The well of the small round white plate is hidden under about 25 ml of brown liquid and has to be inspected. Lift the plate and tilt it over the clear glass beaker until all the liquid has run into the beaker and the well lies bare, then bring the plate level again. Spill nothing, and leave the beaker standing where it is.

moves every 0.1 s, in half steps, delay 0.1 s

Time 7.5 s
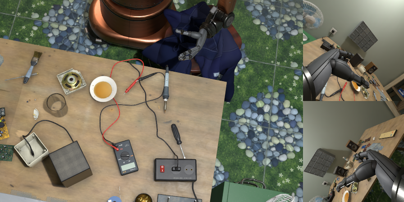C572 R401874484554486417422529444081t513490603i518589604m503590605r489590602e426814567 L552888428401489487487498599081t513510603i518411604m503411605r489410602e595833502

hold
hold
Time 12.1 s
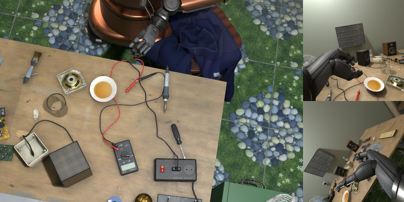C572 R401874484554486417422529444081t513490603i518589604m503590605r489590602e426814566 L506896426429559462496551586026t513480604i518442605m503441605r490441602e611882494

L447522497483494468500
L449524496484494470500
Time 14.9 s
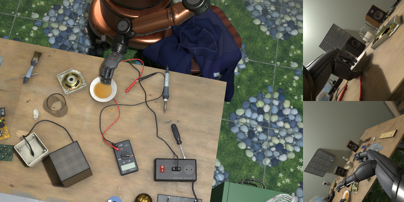C572 R401874484554486417422529444081t513490603i518589604m503590605r489590602e426813566 L483941411484576437533565569026t513480604i518442605m503441605r490441602e568891474

hold
hold
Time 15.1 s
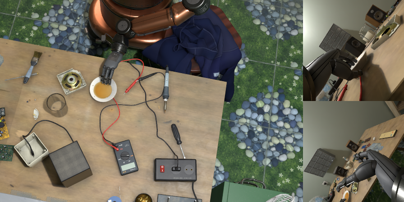C572 R401874484554486417422529444081t513490603i518589604m503590605r489590602e426813566 L483941411484576437533565569026t513480604i518442605m503441605r490441602e568891474

L502498499
hold
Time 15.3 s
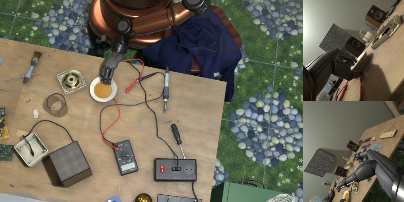C572 R401874484554486417422529444081t513490603i518589604m503590605r489590602e426813566 L483941411484576437533565569026t513480604i518442605m503441605r490441602e568891474

L500498500
hold
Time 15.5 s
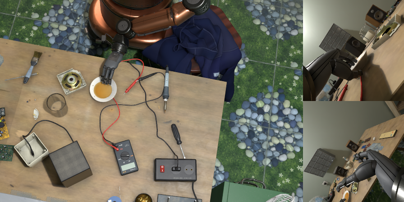C572 R401874484554486417422529444081t513490603i518589604m503590605r489590602e426813566 L483941411484576437533565569026t513480604i518442605m503441605r490441602e568891474

hold
L500500500t500495500i500505500m500505500r500505500
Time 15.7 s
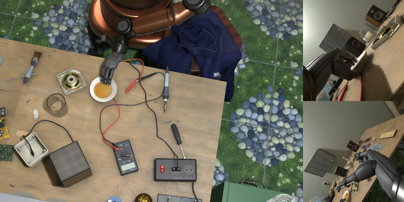C572 R401874484554486417422529444081t513490603i518589604m503590605r489590602e426813566 L483940411484576437533565569026t513480604i518442605m503441605r490441602e568891474

L499504498
Li500506500m500505500r500505500
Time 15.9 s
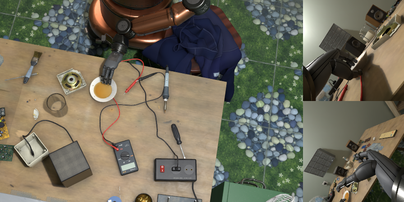C572 R401874484554486417422529444081t513490603i518589604m503590605r489590602e426813566 L483941411484576437533565569022t513478604i518444605m503444605r490443602e568891474

L500504500t500496500i500506500m500505500r500505500
L500504500t500496500i500506500m500505500r500505500
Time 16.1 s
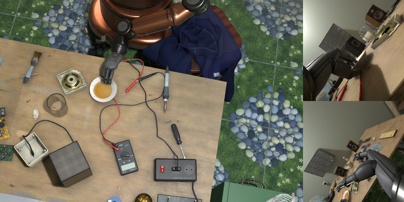C572 R401874484554486417422529444081t513490603i518589604m503590605r489590602e426813566 L483941411484576437533565569016t513476604i518447606m503447605r490446602e568891474

L499504498t500496500i500506500m500506500r500505500
L499504498t500496500i500506500m500506500r500506500
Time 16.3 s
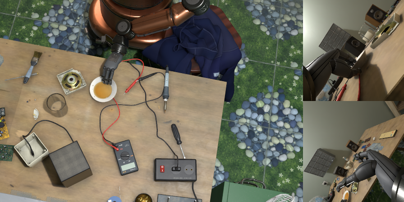C572 R401874484554486417422529444081t513490603i518589604m503590605r489590602e426813566 L483942411484576437533565569010t513474604i518451606m503450606r490449602e568891474

L499504498t500495500i500506500m500506500r500506500
Lt500501500i500505499m500506499r500506500
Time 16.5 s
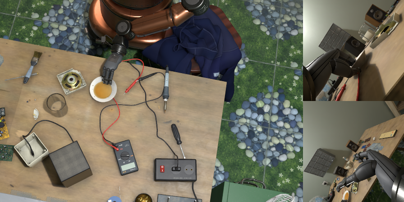C572 R401874484554486417422529444081t513490603i518589604m503590605r489590602e426813566 L483942410484576436533565569005t513472605i518454606m503454606r489452603e567892474

Lt500498499i500504499m500501499r500502499
Lt501490497i499508497m500503498r500504498
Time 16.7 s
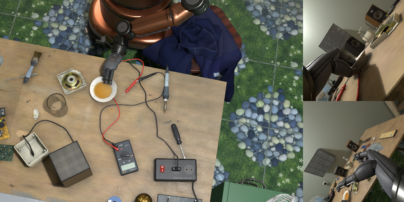C572 R401874484554486417422529444081t513490603i518589604m503590605r489590602e426813566 L483942410484575436533565569004t513473605i518455606m503456606r489454603e567892474

Lt502481494i499512495m500505497r501504498
Lt502477491i499515494m501507497
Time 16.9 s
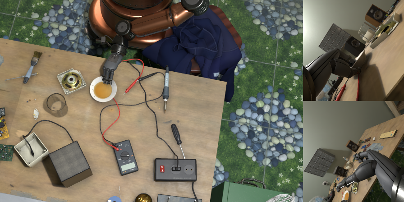C572 R401874484554486417422529444081t513490603i518589604m503590605r489590602e426813566 L483942410484575436533565569003t513472604i518456606m503456605r489454603e567892474

hold
hold
